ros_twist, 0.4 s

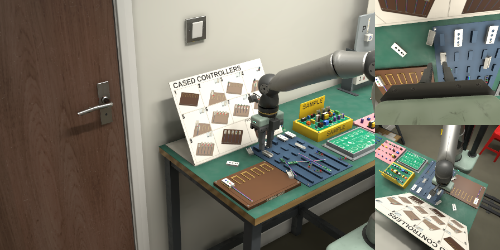R 483 116 54, 0 0 -100, 0 -100 0, 25. Camera -548 1130 857, 74 -50 -45, -56 -83 -2

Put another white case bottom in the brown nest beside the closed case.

twist: {linear: {x: 0.011, y: -0.038, z: -0.020}, angular: {x: 0.00, y: 0.00, z: 0.00}}
gripper: {position: 0.025}
